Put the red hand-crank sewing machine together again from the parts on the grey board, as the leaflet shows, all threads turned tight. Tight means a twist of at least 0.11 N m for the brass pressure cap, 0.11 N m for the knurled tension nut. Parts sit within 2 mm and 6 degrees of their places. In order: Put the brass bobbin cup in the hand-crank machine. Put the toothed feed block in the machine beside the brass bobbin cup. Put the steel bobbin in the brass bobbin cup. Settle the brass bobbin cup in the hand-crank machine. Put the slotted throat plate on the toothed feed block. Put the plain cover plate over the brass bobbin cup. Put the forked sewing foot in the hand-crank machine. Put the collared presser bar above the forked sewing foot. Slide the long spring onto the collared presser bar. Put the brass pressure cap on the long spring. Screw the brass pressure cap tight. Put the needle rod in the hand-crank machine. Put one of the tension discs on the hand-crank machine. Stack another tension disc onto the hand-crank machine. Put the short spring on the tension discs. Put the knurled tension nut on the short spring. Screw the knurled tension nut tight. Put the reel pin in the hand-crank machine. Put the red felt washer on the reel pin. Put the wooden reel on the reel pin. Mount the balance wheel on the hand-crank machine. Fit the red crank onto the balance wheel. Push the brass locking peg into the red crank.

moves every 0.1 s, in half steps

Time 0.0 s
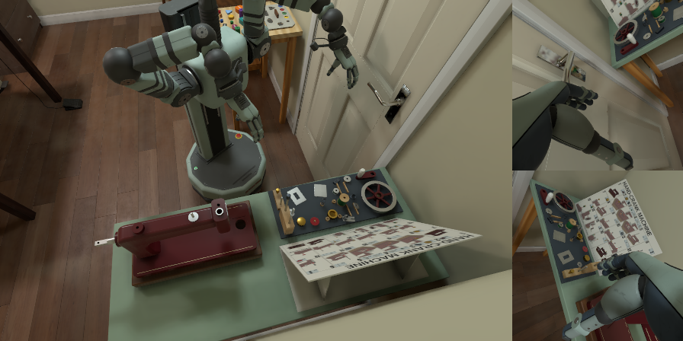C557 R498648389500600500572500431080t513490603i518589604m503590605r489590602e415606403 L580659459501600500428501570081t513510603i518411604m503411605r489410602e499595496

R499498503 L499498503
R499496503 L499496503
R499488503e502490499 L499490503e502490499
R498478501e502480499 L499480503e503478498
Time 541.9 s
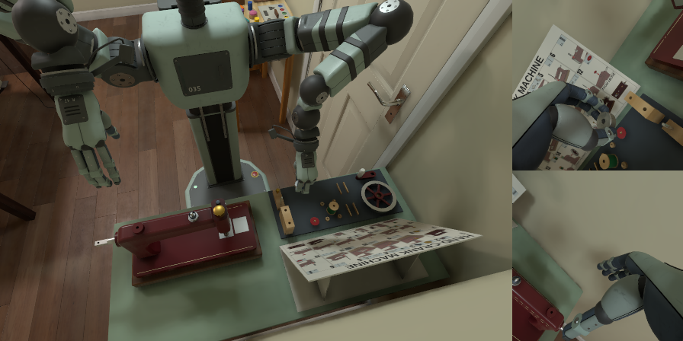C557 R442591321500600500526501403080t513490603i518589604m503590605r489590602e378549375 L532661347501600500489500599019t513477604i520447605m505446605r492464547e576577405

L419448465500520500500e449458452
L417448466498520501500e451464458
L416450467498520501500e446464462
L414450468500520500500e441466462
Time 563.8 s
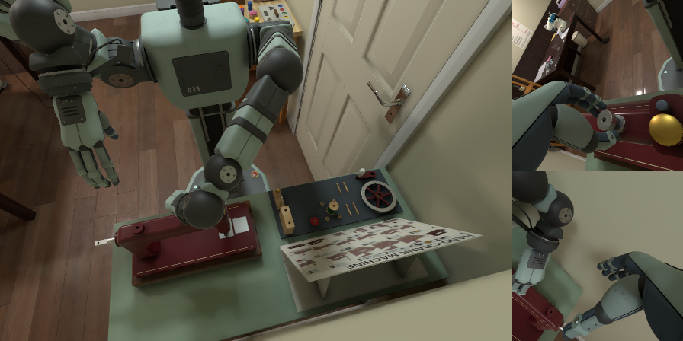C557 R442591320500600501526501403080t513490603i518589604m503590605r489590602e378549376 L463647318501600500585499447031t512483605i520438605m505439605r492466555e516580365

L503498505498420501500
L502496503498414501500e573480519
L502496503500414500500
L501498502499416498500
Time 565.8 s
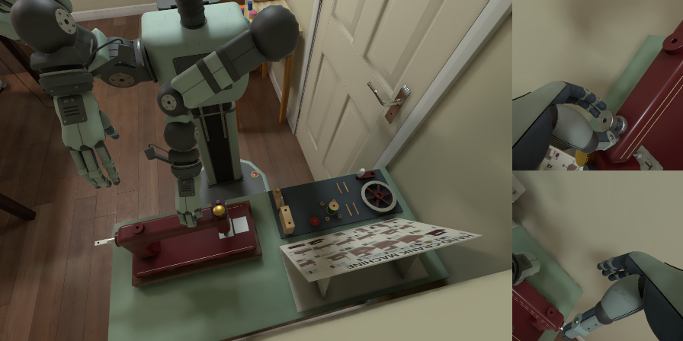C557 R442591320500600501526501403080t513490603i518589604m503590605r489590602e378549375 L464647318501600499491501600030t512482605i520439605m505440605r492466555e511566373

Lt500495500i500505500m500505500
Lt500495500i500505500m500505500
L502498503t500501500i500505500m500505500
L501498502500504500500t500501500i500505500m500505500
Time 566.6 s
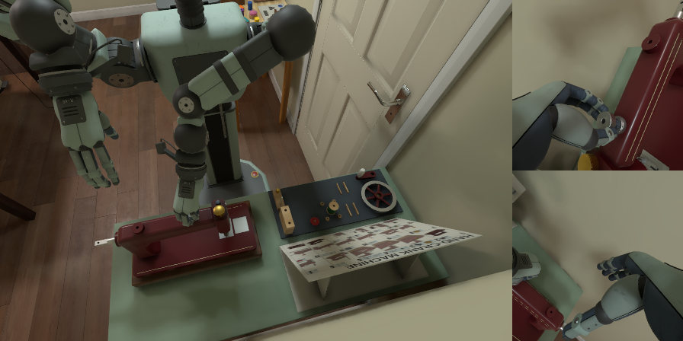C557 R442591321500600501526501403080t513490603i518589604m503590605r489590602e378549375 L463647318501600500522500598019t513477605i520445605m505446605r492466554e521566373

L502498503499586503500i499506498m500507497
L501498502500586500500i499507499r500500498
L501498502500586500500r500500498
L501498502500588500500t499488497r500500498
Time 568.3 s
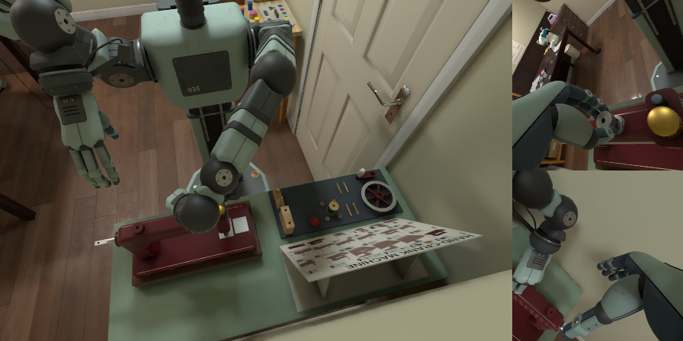C557 R442591321500600500526501403080t513490603i518589604m503590605r489590602e378549376 L464647318501600500574499433018t513477605i520446606m505446605r491464547e511583364

Lt499494499i500503499m500504499
Lt501500500i500501500m500501500
Lt500501500i500499500m500499500
hold
Lt500501500i500499500m500499500
Li500499500m500499500
Lt500504500i499495500m500495500
Li499493499m500494499r500501504
Li500495499m500496499r501502505
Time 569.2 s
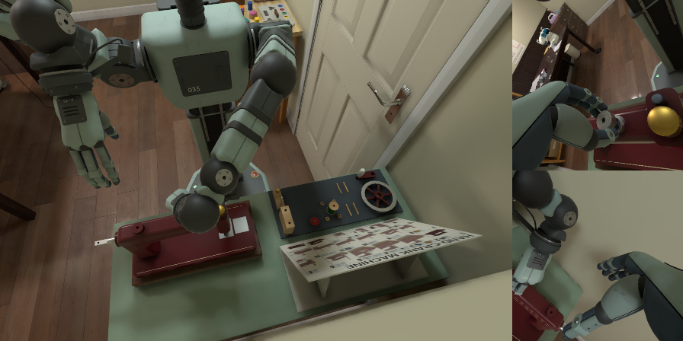C557 R442591320500600501526501403080t513490603i518589604m503590605r489590602e378549376 L464647318501600500574499433028t513481605i519440606m505440606r491465548e511583364

Li501499500r501502506
Lr500501504
Lt499500500i500501500r500500503
hold
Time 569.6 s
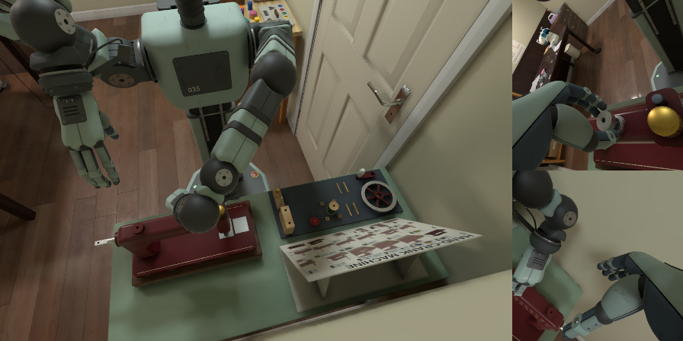C557 R442591320500600501526501403080t513490603i518589604m503590605r489590602e378549376 L464647318501600500574499433031t513482605i520439605m505438605r492466554e511583364

L502500503
L502500503501488502500r500500501
L502500503500466500500
L502498503498444501500
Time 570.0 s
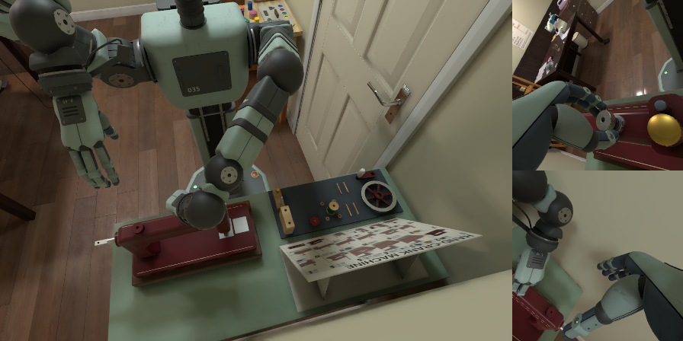C557 R442591320500600501526501403080t513490603i518589604m503590605r489590602e378549376 L463647318501600500585499448031t512482605i520439605m505438605r492466555e515581365

L502496503498428501500
L503496505500418500500e573482516
L502498503500414500500
L501498502500414500500
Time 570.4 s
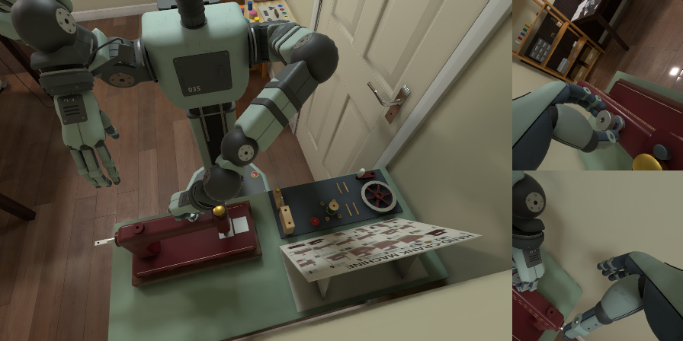C557 R442591321500600500526501403080t513490603i518589604m503590605r489590602e378549376 L464647318500600500600500508031t512482605i520439605m505438605r492466555e530576369

L499498503500412500500
L499498503497414499500
L501498502497416499500
L501498502500414500500e483484504
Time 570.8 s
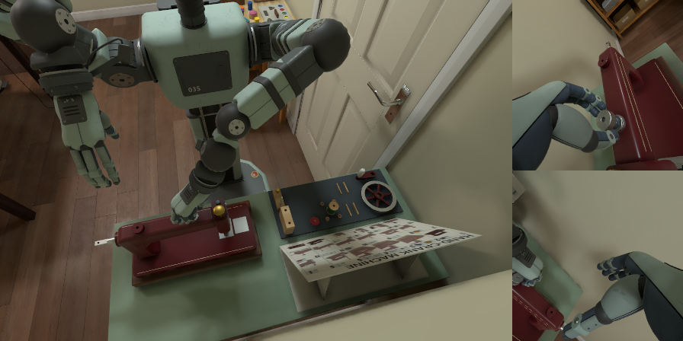C557 R442591321500600500526501403080t513490603i518589604m503590605r489590602e378549376 L464647318500600500574500568031t512482605i520439605m505438605r492466555e535571373

L498498501500414500500
L500498500500414500500
L501498502500414500500
L499498503499422498500
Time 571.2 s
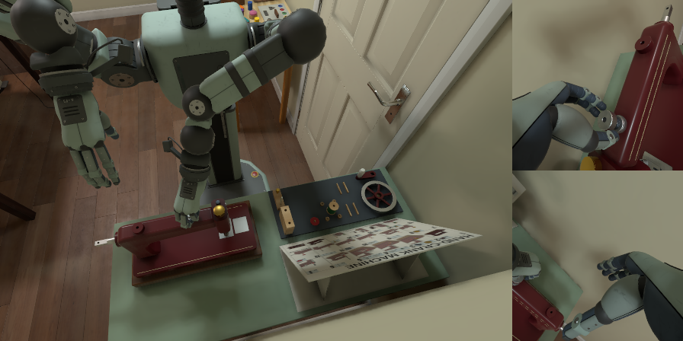C557 R442591320500600501526501403080t513490603i518589604m503590605r489590602e378549375 L464647318500600500517500598031t512482605i520439605m505438605r492466555e523567372

L499500503497434499500
L501500502498456501500
L504500502500480500500
L504498502
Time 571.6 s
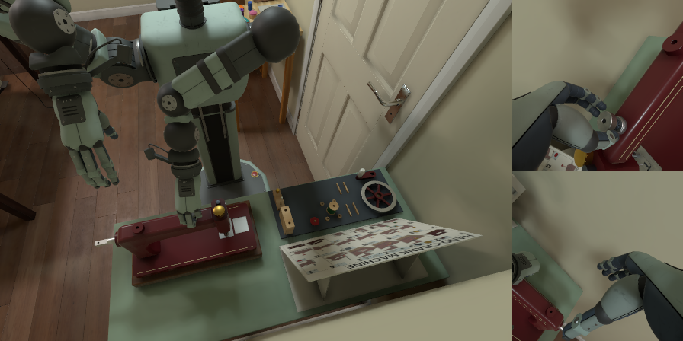C557 R442591320500600501526501403080t513490603i518589604m503590605r489590602e379549375 L464647318500600499490501600031t512482605i520439605m505438605r492466555e512566372

hold
hold
Lt500496500i500503500m500503500
Lt500494500i500504500m500504500
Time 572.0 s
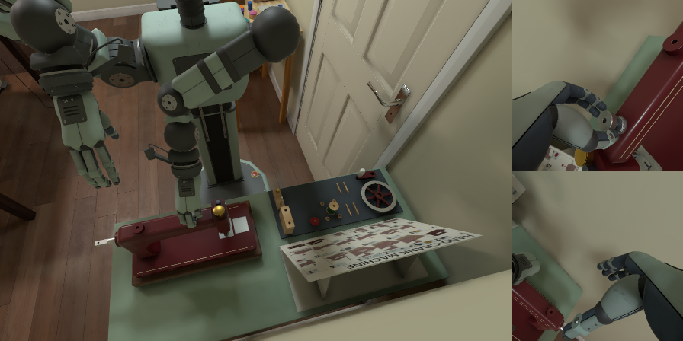C557 R442591321500600501526501403080t513490603i518589604m503590605r489590602e378549375 L464647318500600499490501600028t512481605i520440605m505440605r492466555e511566372

L501500504i500504500m500504500
L502500503t500499499i500504500m500504500e504508495
Li500504500m500504500
L503498501500504500500i500504500m500504500
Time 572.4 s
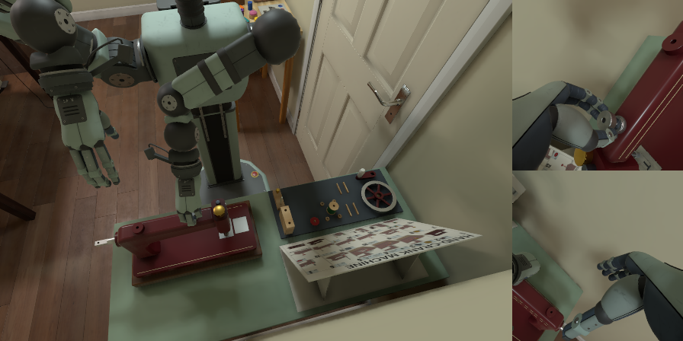C557 R442591321500600500526501403080t513490603i518589604m503590605r489590602e378549375 L464647318500600500491500600022t512479604i520445605m505445605r492466555e512567372

L501498502500522500500i500499500m500504500
L502498503500544500500t500501500i500499500m500504500
L503498505500566500500t500497500i500502500m500501500
L502498506501580502500t501492499i500505499m500502499r500500498
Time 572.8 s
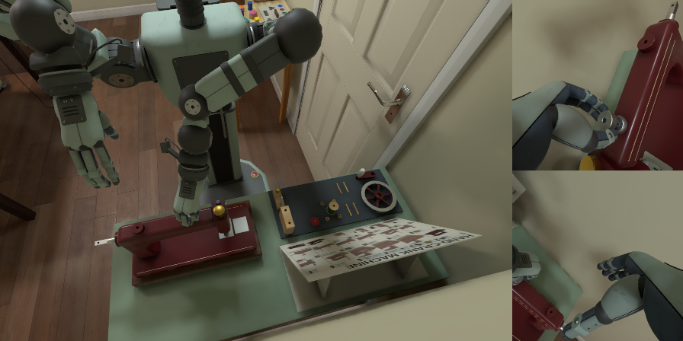C557 R442591320500600501526501403080t513490603i518589604m503590605r489590602e379549375 L464647318501600500529500596021t512479604i520444606m505447605r492466555e522567372

L501498504501586502500t501488498i499507499m500504498
L501500504500588500500t501489497i499508497r500500497
L499498506500588500500i499508498m500505498e543532493
L499498506501588502500t501490497i499510497m500507497r500500498
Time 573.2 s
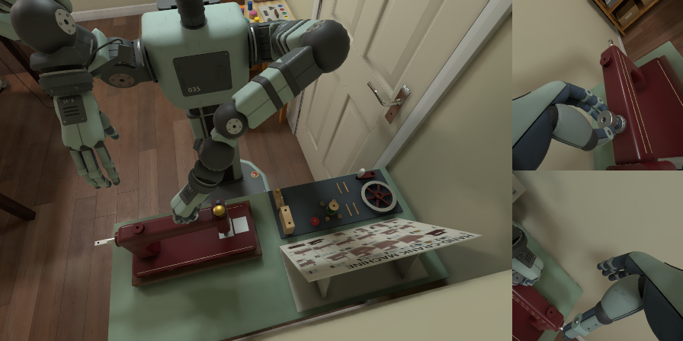C557 R442591320500600501526501403080t513490603i518589604m503590605r489590602e378549376 L464647318501600500582499557018t512476604i520445605m505447605r492466553e535571372

L501498504501588502500r500500498
L501498504500586500500r500500498
L502498506500586500500m500506498r500500498
L502498506500588500500
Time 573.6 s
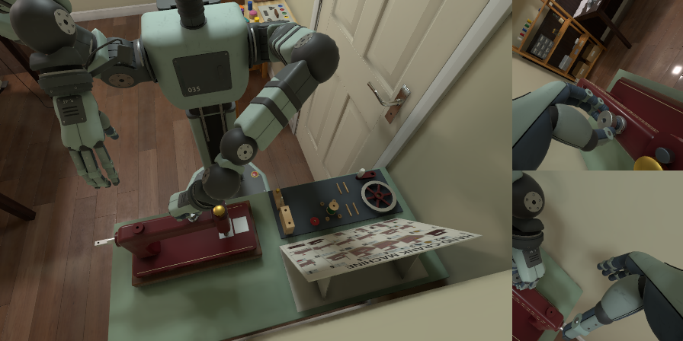C557 R442591320500600501526501403080t513490603i518589604m503590605r489590602e378549376 L463647318500600500600500494018t512477604i521446605m505447605r492466550e531575369

L503500505500588500500t503489497i498508498r500499498
L503500505500584500500
L503498505500570500500
L503500505500556500500r500499498
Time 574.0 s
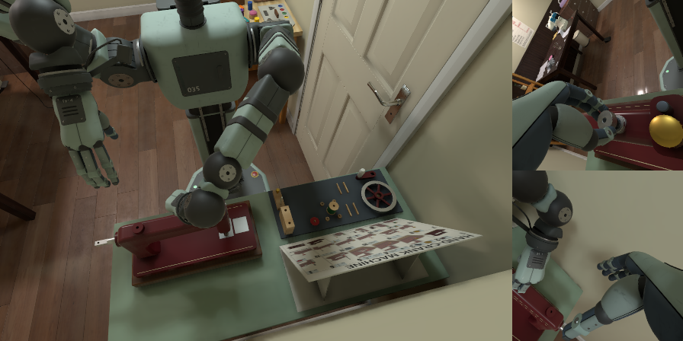C557 R442591320500600500526500403080t513490603i518589604m503590605r489590602e378549376 L463647318500600499580499440018t513477604i520445606m505447605r492465549e515581365

L506500506500532500500
hold
hold
L503498505500500500500
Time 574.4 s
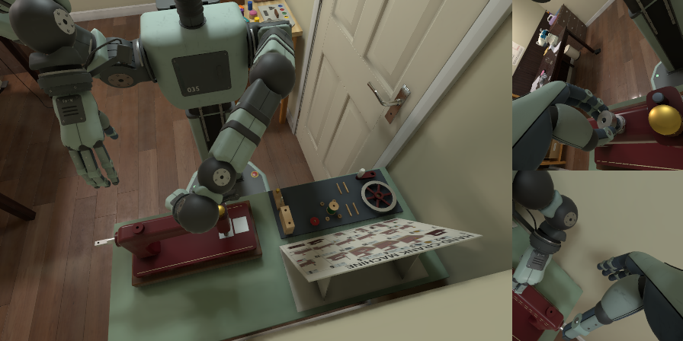C557 R442591320500600501526501403080t513490603i518589604m503590605r489590602e379549376 L463647318500600499573499432018t512477604i520445606m505447605r492465547e511583364

hold
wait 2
Lt501490498i499507498m500505498r500499500
Lt501496499i500503499m500502499
Lt500501500i500499500m500499500r500501500
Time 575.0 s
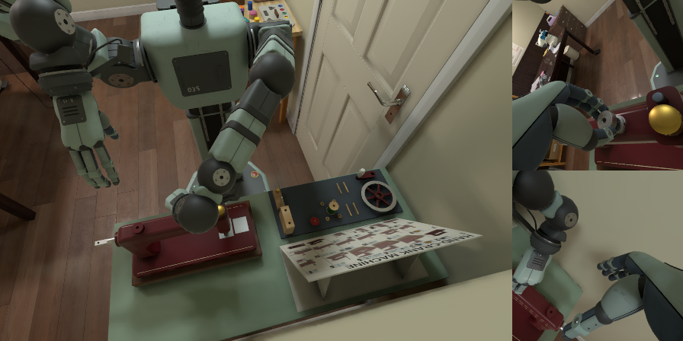C557 R442591320500600501526501403080t513490603i518589604m503590605r489590602e378549376 L463647318500600499573499432018t512477604i520445606m505447605r492464547e511583364

Lr500501500
Lt500501500i500499500m500499500
Li500499500m500499500
Lt500502500i500498500m500498500
Lt501505500i500494500m500494500r500500502
Li500495499m500493499r500501504
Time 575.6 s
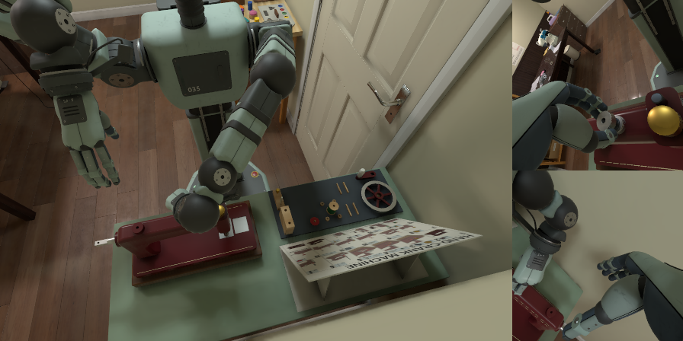C557 R442591321500600500526501403080t513490603i518589604m503590605r489590602e378549376 L463647318500600499573499432027t512481604i520440606m505442605r492465548e511583364

Li500497500m500495500r500501504
Lt500500501m500498500r500501505
L504500502r500501505
L505500504502496499500
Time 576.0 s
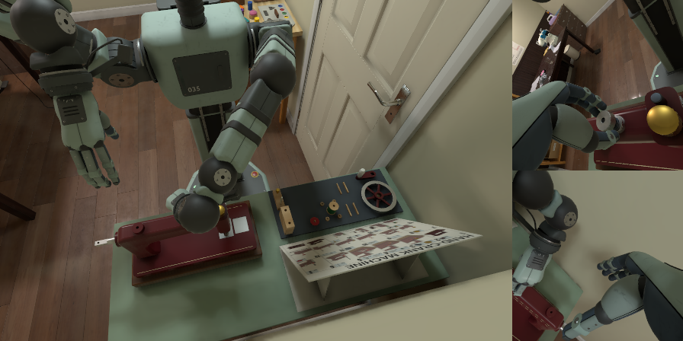C557 R442591320500600501526501403080t513490603i518589604m503590605r489590602e378549376 L464647318500600499574499433031t513482605i520438606m505438605r492466554e511583364

L506500506502480499500r500500502
L503498505500460500500
L503498505500438500500
L502498503500422500500
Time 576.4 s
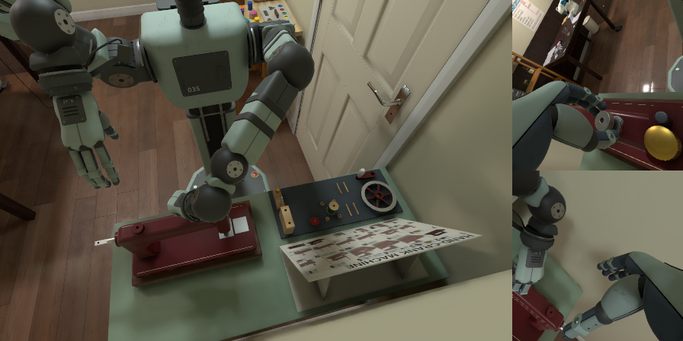C557 R442591320500600501526501403080t513490603i518589604m503590605r489590602e378549376 L464647318501600501593499464031t513482605i520439606m505438605r492466555e519579366

L502498503500414500500
L502496503499414498500
L501496502499414498500e551488519
L499498503497414499500
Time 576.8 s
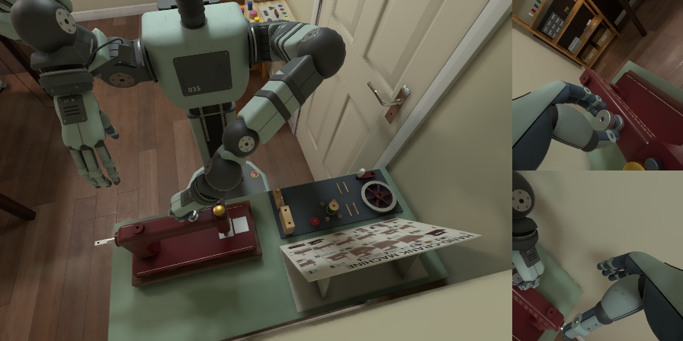C557 R442591321500600501526501403080t513490603i518589604m503590605r489590602e378549376 L464647319501600501596499529031t513482605i520439606m505438605r492466555e533574370

L499500503497414499500
L501498502498414501500
L501498502500414500500
L501498502499414498500
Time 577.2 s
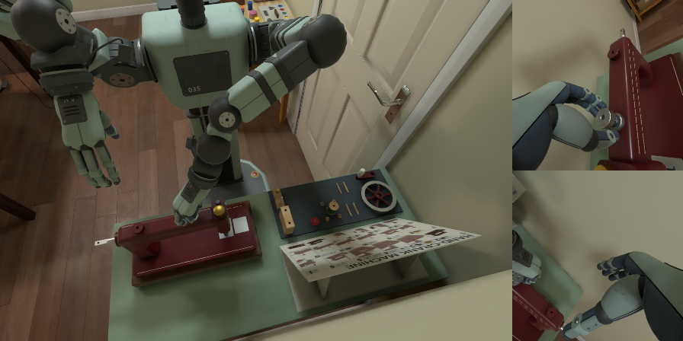C557 R442591321500600501526501403080t513490603i518589604m503590605r489590602e378549376 L464647319501600501557499582031t513482605i520439606m505438605r492466555e533570373

L500498500499414498500e435484496
L498498501500414500500
L498500501498424501500
L501500502497440499500
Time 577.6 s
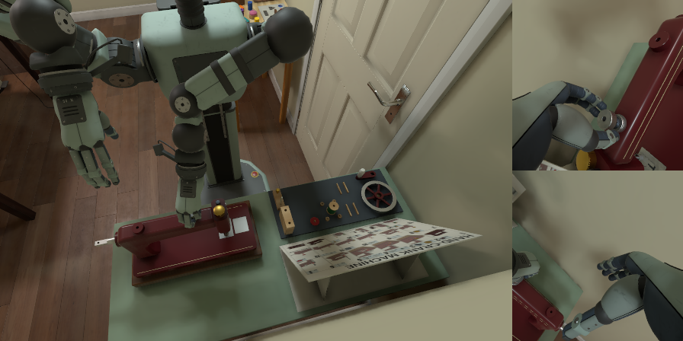C557 R442591320500600501526501403080t513490603i518589604m503590605r489590602e378549376 L464647318500600500501500600031t513482605i520439606m505438605r492466555e517566372

L502498503499464498500
L502498503500486500500
hold
hold
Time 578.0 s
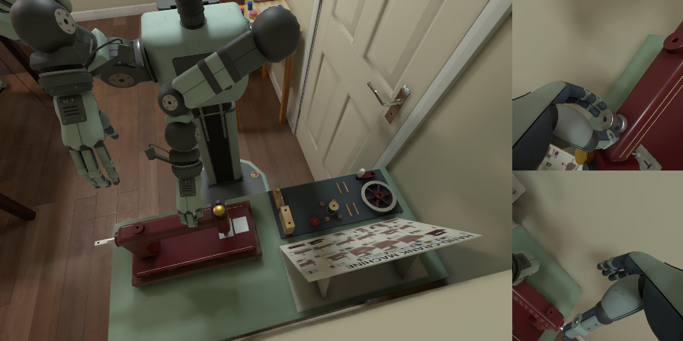C557 R442591321500600500526501403080t513490603i518589604m503590605r489590602e379549375 L464647318500600500490500599031t513482605i520439606m505438605r492466555e512566372

L501500502t500497500i500503500m500501500
L498500501t500494500i500506500m500504500
Lt500494500i500507500m500505500
Lt500494499i500507499m500505500
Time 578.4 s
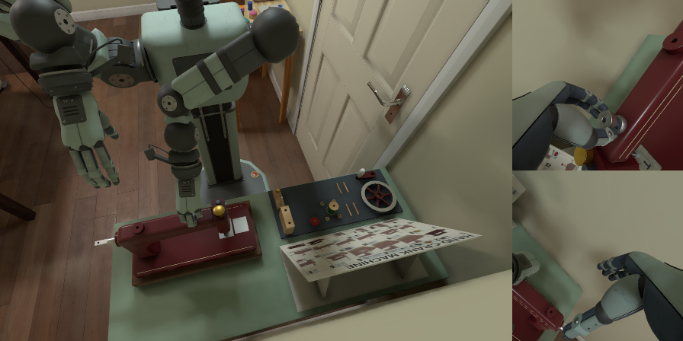C557 R442591321500600501526501403080t513490603i518589604m503590605r489590602e378549376 L464647318501600500490500600022t512478605i520444606m505442605r492466555e511566372

Lt500500499i500507499m500505500
L501498502500504500500i500502499m500505500
L501498502500522500500m500505500
L501498504500544500500m500505500
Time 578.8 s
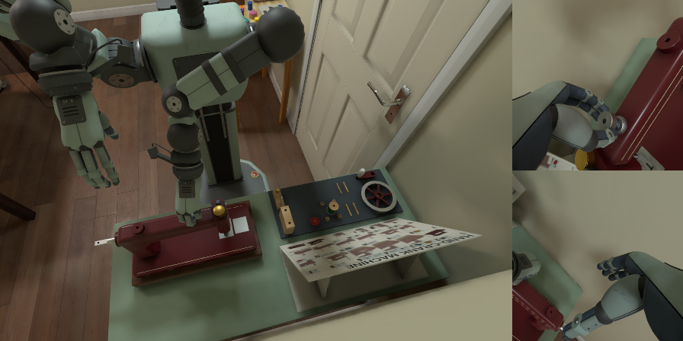C557 R442591320500600501526501403080t513490603i518589604m503590605r489590602e379549375 L464647318501600500502500600020t512479604i520445605m505447606r492466555e513566372

L502498506500566500500t500497500i499502500m500500499
L502500506501580502500t500493499i499505499m500502499r500500499e584518497
L502500506501584502500t501489497i499507498m500504497r500500497
L501498504501588502500t501488497i499509498m500507498
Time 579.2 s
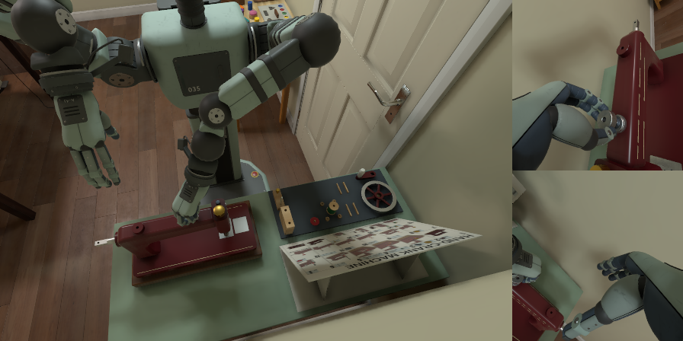C557 R442591320500600500526501403080t513490603i518589604m503590605r489590602e378549375 L464647318501600500558499581018t513476604i520445606m505447605r492466553e530569372

L501498504500588500500m500507497
L501498504500588500500r500500498
L502498506501588502500i499509497r500500498
L502498506501588502500r500500498
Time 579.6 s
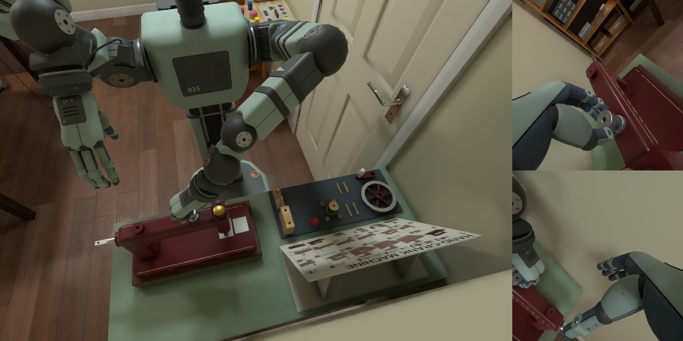C557 R442591320500600501526501403080t513490603i518589604m503590605r489590602e378549376 L464647318501600500596499527017t512476604i520445606m505447605r492466551e534573371

L502500506501588502500r500500498
L503500505502586499500
L503498505502586499500m500506498r500499498
L503498505502586499500
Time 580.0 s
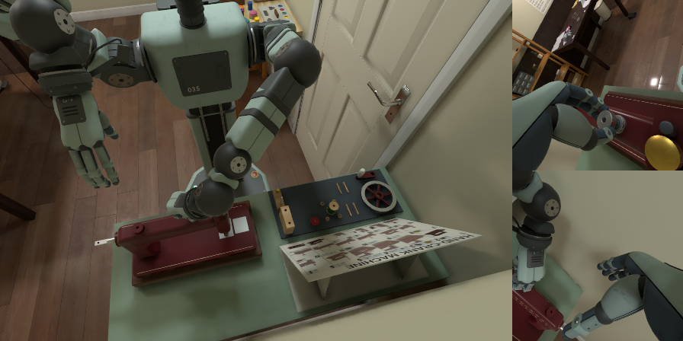C557 R442591320500600500526500403080t513490603i518589604m503590605r489590602e378549376 L463647318501600500592500462017t511477604i521446605m505447605r492466549e523577367

L506500506500572500500
L506498506500556500500
L506498506502530499500t503489497r500499499
hold
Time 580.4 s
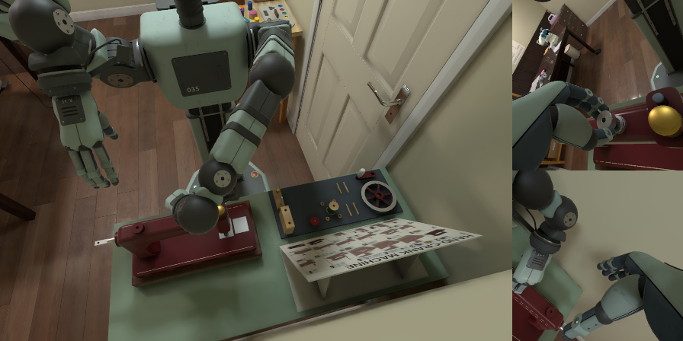C557 R441591320500600501526501403080t513490603i518589604m503590605r489590602e378549376 L463647318501600500574500432017t511477604i521446605m505447605r492465548e511583364

L505498504500500500500
hold
L503498505500500500500t504489497r500499499
hold
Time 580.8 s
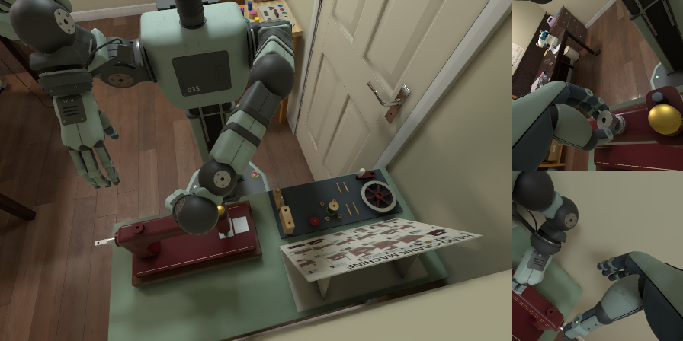C557 R442591320500600501526501403080t513490603i518589604m503590605r489590602e379549376 L463647318500600500573500431017t511477604i521446605m505447605r492464547e511583364

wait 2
Lt504491498i498507498m500505498
Lt502496499i499503499m500502499
Lt500501500i500499500m500499500
hold
Lt500501500m500499500
Li500499500m500499500
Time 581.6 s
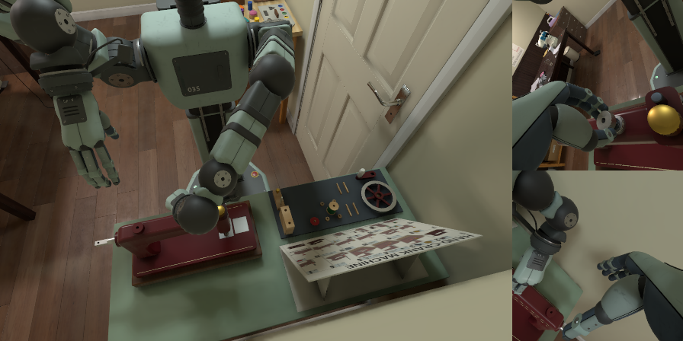C557 R442591321500600500526501403080t513490603i518589604m503590605r489590602e378549376 L463647318500600500573500432021t511478604i521444606m505445606r492463546e511583364

Lt500502500i500498500m500498500
Lt501505500i500494500m500494500r500501502
Li500495500m500492499r500501504
Lt501503500m500494499r500501504
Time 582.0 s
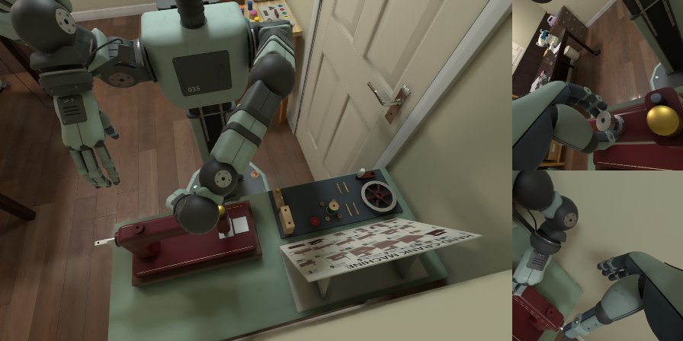C557 R442591321500600500526501403080t513490603i518589604m503590605r489590602e378549375 L464647318500600500573500432031t512483604i521439606m505439605r492464549e511583364

Lm500498500r500501505
L502498503i499500500m500501500r500501504
L505498504497496499500r500501504
L506498506497480499500r500501503
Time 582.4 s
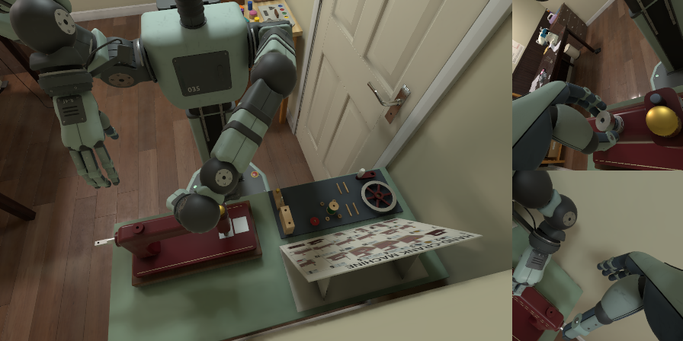C557 R442591320500600501526501403080t513490603i518589604m503590605r489590602e378549375 L464647318501600499576499434032t512483604i520439606m505439605r492466554e511583364

L503498505500460500500
L502498503500438500500
L502498503498422501500
L502496503498414501500
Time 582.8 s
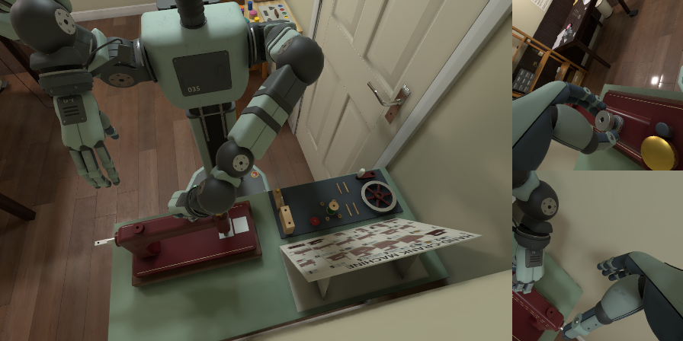C557 R442591320500600501526501403080t513490603i518589604m503590605r489590602e378549376 L464647318501600500598499480032t512483604i520439606m505439605r492466555e523576367

L502498503498414501500
L501498502498414501500e549486520
L499498503500414500500
L501498502500414500500
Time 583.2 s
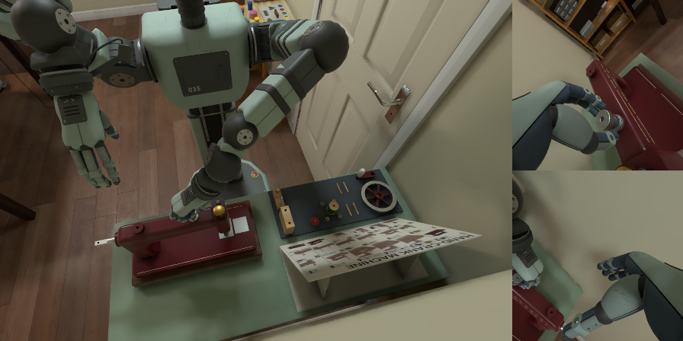C557 R442591321500600501526501403080t513490603i518589604m503590605r489590602e378549376 L464647319501600500589499545032t512483604i520439606m505439605r492466555e534572372

L501498502498414501500
L501498502497414499500e475482502
L499498503499414498500
L500498500500414500500
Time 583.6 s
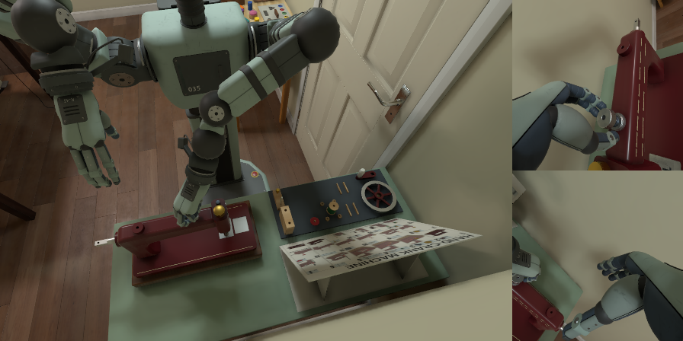C557 R442591321500600500526501403080t513490603i518589604m503590605r489590602e378549375 L464647319501600500543500590032t512483604i520439606m505439605r492466555e529567373

L500500500498414501500
L499498503498424501500
L499498503500440500500
L501500502500464500500
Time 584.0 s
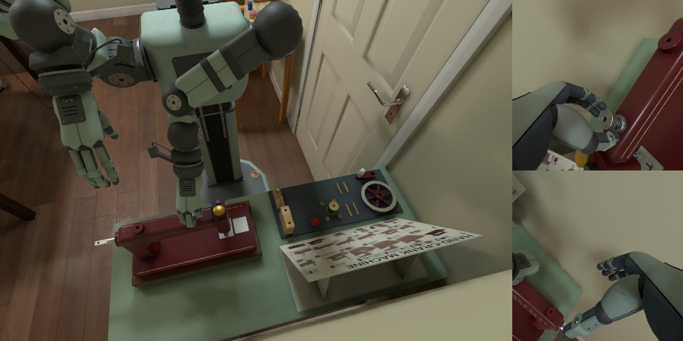C557 R442591321500600501526501403080t513490603i518589604m503590605r489590602e378549375 L464647319500600499493501600032t512483604i520439606m505439605r492466555e513565373

L504500502
hold
hold
L498498504i500502500m500501500
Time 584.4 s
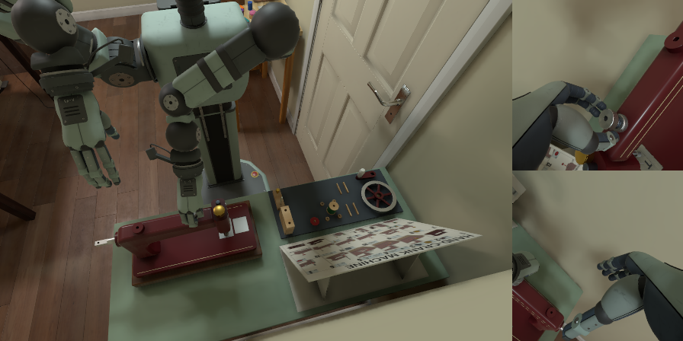C557 R442591320500600501526501403080t513490603i518589604m503590605r489590602e379549375 L464647318500600499490501600032t512483604i520439606m505439605r492466555e511565373

L495498503t500496500i500505500m500504500
Li500506500m500505500
L501500502t500496500i500506500m500505500
Lt500496500i500506500m500505500
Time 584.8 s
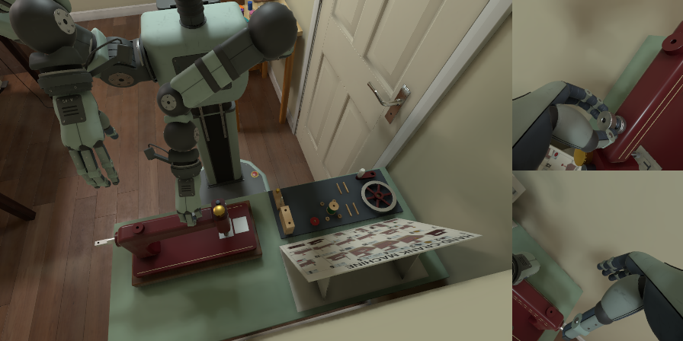C557 R442591321500600500526501403080t513490603i518589604m503590605r489590602e378549375 L464647318500600499490501600022t512479604i520444606m505444605r492466555e510565373

L502500503500504500500i500502500m500505500
L502498503502522499500t500501500i500500499m500505500
L501498504502544499500t501500500i500503499m500501500e551504497
L501500504500564500500t501494499i499507499m500502499r500500499
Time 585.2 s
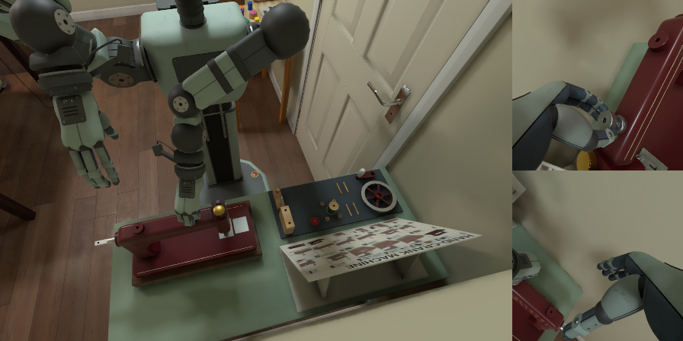C557 R442591320500600501526501403080t513490603i518589604m503590605r489590602e378549375 L464647318501600500514500599021t513479604i520445606m505446606r492466555e516565373

L501498504501580502500t501489498i499508499m500504498r500500497
L502498506501588502500t501489498i499509498
L502498506501588502500t501488497i499509497m500505498
L501498504500588500500t501488496i499511496m500506497r500500498
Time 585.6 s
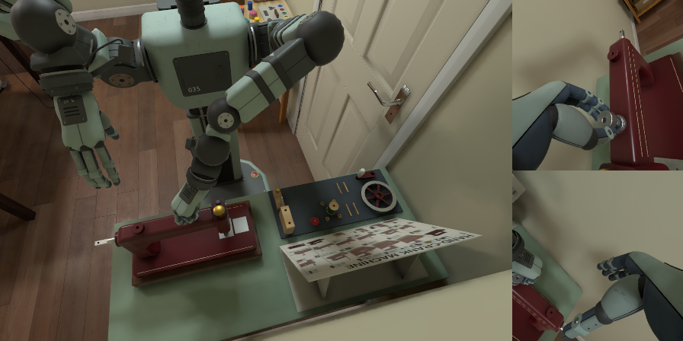C557 R442591320500600501526501403080t513490603i518589604m503590605r489590602e378549376 L464647318501600500571499570018t513477604i520445606m505447605r492466552e531568373

L501498504500586500500r500500498
L502498506501588502500i498510497r500500498
L502498506501588502500r500500498
L503498505501588502500
